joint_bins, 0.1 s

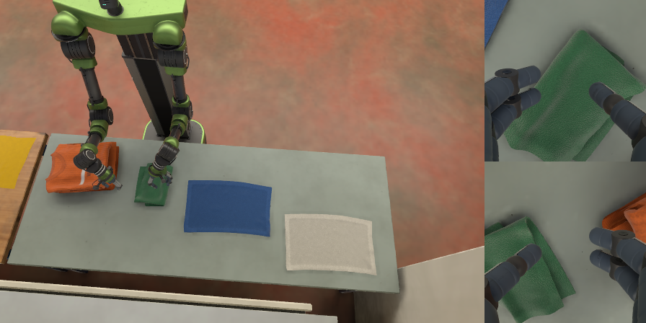R joints -11 22 98 34 -93 126, 609 -60 967, 10 0 -100, -30 -95 -3, 44, tips 0 -31 145, 12 30 147, -12 30 147. L joints 1 5 115 33 -82 123, 565 174 937, 26 2 -96, 52 -85 12, 44, tips 0 31 146, 12 -30 146, -12 -30 147. Torso joints 638. Base. Camera 1124 628 2599, -40 -3 -91, -10 99 2

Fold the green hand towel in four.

127 130 122 129 128 125 86 128 128 128 128 128 128 128 128 128 125 118 137 131 127 118 88 128 128 128 128 128 128 128 128 128 128 128 128 128
